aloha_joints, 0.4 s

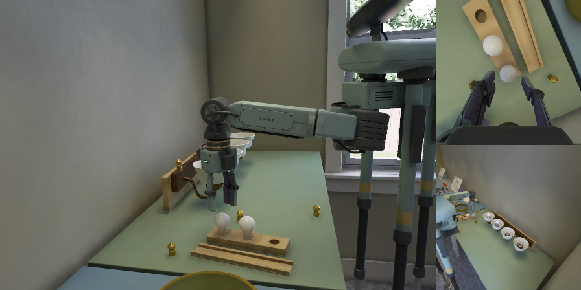R joints -79 101 81 94 78 98 34, 679 270 115, 0 0 -100, 77 63 0, 53. Torso joints 611. Base. Camera 678 1121 454, 0 -98 -21, -100 1 -5
[-1.376, 1.770, 1.421, 1.638, 1.362, 1.703, 0.593, 0.44, 0.611, 0.000, 0.000, 0.000]

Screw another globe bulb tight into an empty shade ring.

[-1.378, 1.758, 1.435, 1.647, 1.374, 1.690, 0.591, 0.44, 0.610, 0.000, 0.000, 0.000]
